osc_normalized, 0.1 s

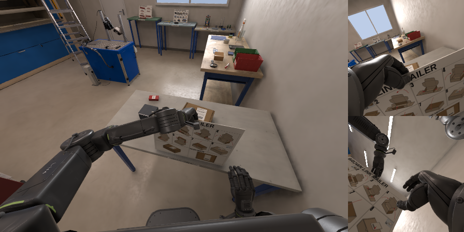R 259 -237 227, 100 -3 -8, 8 11 99, 35, tips 12 16 104, 17 63 106, 3 63 105, -11 64 103, -23 66 92. L 457 -127 297, 5 -46 -88, -93 31 -22, 0, tips 13 -38 102, 18 -48 104, 3 -47 104, -11 -46 102, -23 -48 91. Base. Camera 131 -7 702, 67 -5 -74, -7 -100 0

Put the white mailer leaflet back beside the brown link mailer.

[-0.001, 0.002, 0.001, 0.000, 0.000, 0.000, 0.14, 0.000, 0.000, 0.000, 0.000, 0.000, 0.000, 0.000, 0.000, 0.000, 0.000, 0.000, 0.000, 0.000, 0.000, 0.000, 0.059, -0.019, -0.015, 0.014, 0.024, -0.009, 1.00, 0.000, 0.000, 0.000, 0.000, 0.000, 0.000, 0.000, 0.000, 0.000, 0.000, 0.000, 0.000, 0.000, 0.000, 0.000, 0.000, 0.000, 0.000]
